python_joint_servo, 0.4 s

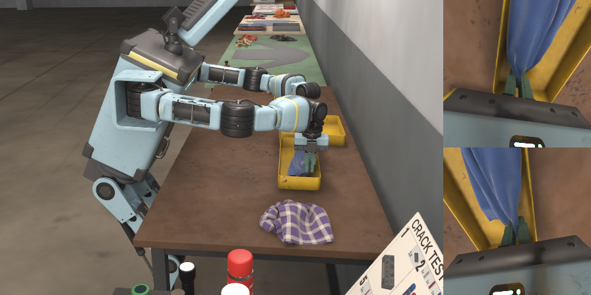R joints 113 26 -94 73 -90 85 -43, 604 -165 47, 0 0 -100, 100 0 0, 7. L joints 105 12 -79 65 77 -93 -38, 600 65 48, 0 0 -100, -100 0 0, 7. Torso joints 417. Base. Camera 493 -1640 701, -12 92 -37, 99 12 -1
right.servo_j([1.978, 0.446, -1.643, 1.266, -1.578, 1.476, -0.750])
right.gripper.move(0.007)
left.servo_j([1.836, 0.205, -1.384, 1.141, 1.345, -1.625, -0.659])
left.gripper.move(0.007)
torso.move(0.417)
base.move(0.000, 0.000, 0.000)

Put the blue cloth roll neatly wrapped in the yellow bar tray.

right.servo_j([1.956, 0.470, -1.653, 1.317, -1.598, 1.449, -0.720])
right.gripper.move(0.005)
left.servo_j([1.815, 0.215, -1.397, 1.158, 1.335, -1.602, -0.650])
left.gripper.move(0.006)
